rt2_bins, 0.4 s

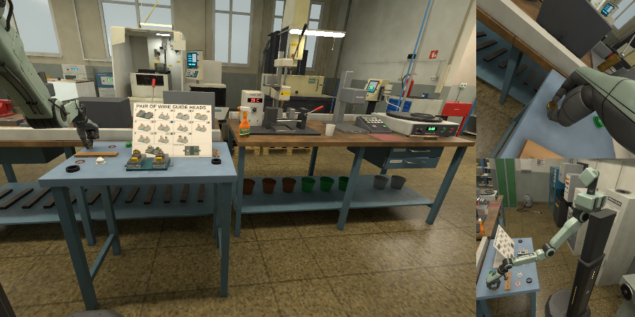R 257 726 889, 0 1 -100, 46 89 1, 9, tips 19 37 148, 21 77 150, 9 53 76, -13 50 68. Base. Camera 221 -726 1320, 56 75 -37, 81 -58 5

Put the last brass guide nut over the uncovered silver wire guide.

0 147 92 157 126 127 128 255 128 128 128 128 128 128 128 128 128 128 129 128 128 128 128
